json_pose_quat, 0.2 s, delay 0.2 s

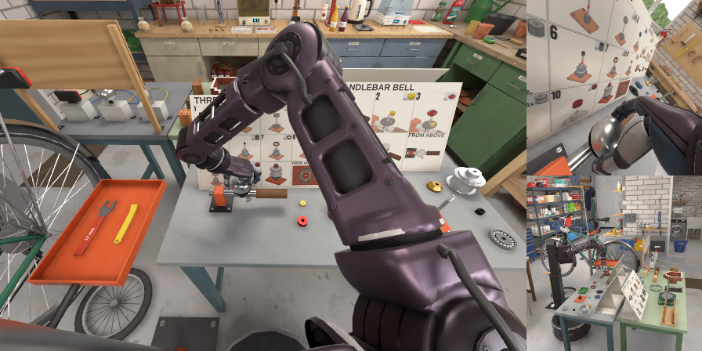R 498 -157 101, 0 0 -100, -8 -100 0, 67, tips 13 0 104, 20 79 105, 5 79 106, -8 34 55, -18 33 50. Base. Head -27 47. Camera 123 -38 552, 61 -31 -73, -45 -89 0
{"arm": {"position": [0.498, -0.157, 0.101], "rotation": [0.002, -0.999, 0.040, 0.000], "gripper": 0.067, "thumb": [0.013, 0.000, 0.104], "index": [0.020, 0.079, 0.105], "middle": [0.005, 0.079, 0.106], "ring": [-0.008, 0.034, 0.055], "little": [-0.018, 0.033, 0.050]}, "base": [0.000, 0.000, 0.000], "head": [-0.470, 0.821]}

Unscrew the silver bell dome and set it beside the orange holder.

{"arm": {"position": [0.497, -0.157, 0.102], "rotation": [0.003, -0.999, 0.039, 0.000], "gripper": 0.058, "thumb": [0.013, 0.005, 0.104], "index": [0.020, 0.074, 0.105], "middle": [0.005, 0.074, 0.106]}}
